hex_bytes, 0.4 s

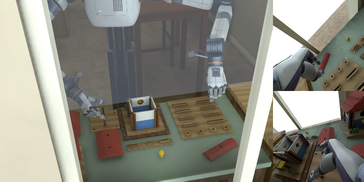R -198 995 1263, 82 55 14, 11 9 -99, 72, tips 15 -12 123, 15 105 124, 6 43 74, -10 40 66, -21 39 59. L 289 867 1165, 0 100 0, 6 0 100, 10, tips 15 -29 124, 15 -64 126, 6 -43 74, -10 -40 66, -22 -39 60. Base. Camera 1066, -2 57 82, 100 4 0

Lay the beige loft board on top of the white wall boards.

7D780381B800800800408800800800800800800800800800800800800800800800800800800800800800E70800800800800800800800800800800800800800800800800800800
